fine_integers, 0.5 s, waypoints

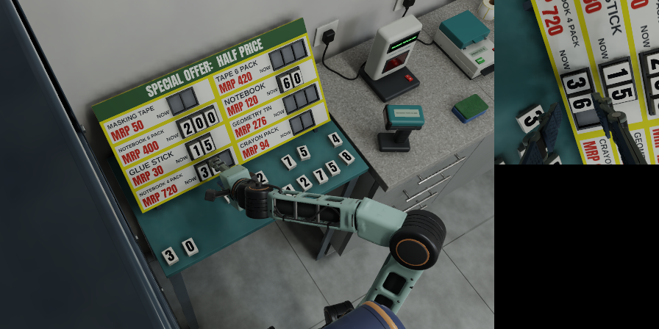R 551 168 98, 70 14 -70, 69 12 71, 50. Base. Camera -84 331 1334, 45 -17 -87, -33 -94 2
55130,16774,9800,16157,19305,8232,4986,0,0,0

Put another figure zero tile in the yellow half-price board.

43359,27160,8521,19271,23131,2306,4986,4,-19,0
